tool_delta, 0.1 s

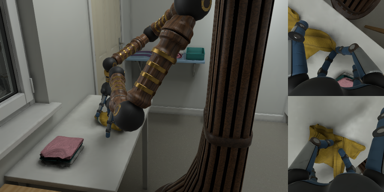R -200 668 1420, 0 100 0, 87 0 -49, 29, tips 0 -24 179, 146 0 158, 0 24 179, -146 0 158. L -139 658 1197, -1 100 1, 92 1 -39, 0, tips 0 11 174, 116 0 177, 2 -8 172, -116 0 177. Base. Camera 1521, 0 38 92, 100 1 0

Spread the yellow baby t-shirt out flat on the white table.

R499498513500500500500t500499500m500500500r500500500 L500500500t500484489i500500500m498522484r500500500 B500500500
